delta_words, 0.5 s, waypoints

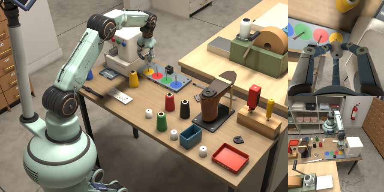R -59 1092 1678, -7 100 7, -53 -9 84, 29, tips 0 -21 146, 20 11 146, -20 12 146. Base. Camera 2025, -5 63 77, 100 7 0

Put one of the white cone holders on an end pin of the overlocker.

R left 2 down 6 away 19 tipaway 0 close 14t500514494i482490491m518490491 B500500500
